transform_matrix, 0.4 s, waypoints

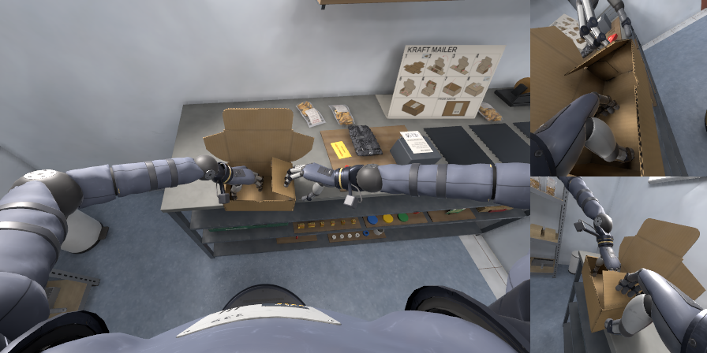R 447 -126 923, 0 46 -89, 60 71 37, 57, tips 15 10 124, 21 82 126, 4 83 125, -12 83 122, -27 86 110. L 499 37 837, 1 0 -100, -35 94 0, 79, tips 14 -1 124, 21 -95 125, 4 -95 125, -12 -96 122, -27 -96 107. Base. Head -4 56. Camera 119 -6 1500, 56 -3 -83, -6 -100 0
right matrix: -0.803 0.596 0.000 0.447 0.530 0.714 0.458 -0.126 0.273 0.368 -0.889 0.923; gripper: 0.057; thumb: 0.015 0.010 0.124; index: 0.021 0.082 0.126; middle: 0.004 0.083 0.125; ring: -0.012 0.083 0.122; little: -0.027 0.086 0.110
left matrix: -0.937 -0.348 0.006 0.499 -0.348 0.937 -0.003 0.037 -0.005 -0.005 -1.000 0.837; gripper: 0.079; thumb: 0.014 -0.001 0.124; index: 0.021 -0.095 0.125; middle: 0.004 -0.095 0.125; ring: -0.012 -0.096 0.122; little: -0.027 -0.096 0.107
base: 0.000 0.000 0.000
head: -0.063 0.978

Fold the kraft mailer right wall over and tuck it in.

right matrix: -0.867 0.498 -0.003 0.453 0.457 0.799 0.391 -0.116 0.197 0.338 -0.920 0.917; gripper: 0.058; index: 0.021 0.084 0.125; ring: -0.012 0.084 0.122
left matrix: -0.938 -0.348 -0.002 0.497 -0.348 0.938 -0.001 0.040 0.002 0.000 -1.000 0.829; gripper: 0.082; thumb: 0.015 0.001 0.125; index: 0.021 -0.096 0.125; middle: 0.004 -0.096 0.125; little: -0.027 -0.097 0.106
head: -0.061 0.978
